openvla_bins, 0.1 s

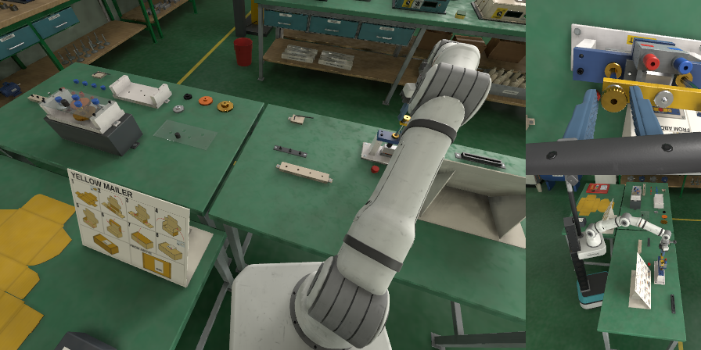R 525 -211 840, 1 59 80, 99 10 -8, 33. Base. Head -2 53. Camera 764, 0 -60 -80

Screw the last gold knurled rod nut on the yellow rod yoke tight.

129 128 128 128 101 92 94 128 128 128 128 128
